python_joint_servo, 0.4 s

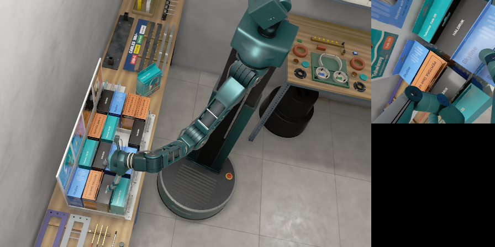R joints 21 34 84 -55 -70 -131, 563 -343 236, 13 -51 -85, -22 82 -53, 112, tips 0 28 101, 71 41 153, -71 41 153. Torso joints 796. Base. Camera 1040 0 1594, -52 -9 -85, -41 90 15
arm.servo_j([0.363, 0.597, 1.474, -0.963, -1.229, -2.291])
arm.gripper.move(0.112)
arm.move_thumb(0.000, 0.028, 0.101)
arm.move_index(0.071, 0.041, 0.153)
arm.move_middle(-0.071, 0.041, 0.153)
torso.move(0.796)
base.move(0.000, 0.000, 0.000)

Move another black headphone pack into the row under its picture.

arm.servo_j([0.338, 0.742, 1.114, -1.053, -1.132, -2.073])
arm.gripper.move(0.111)
arm.move_thumb(0.000, 0.027, 0.100)
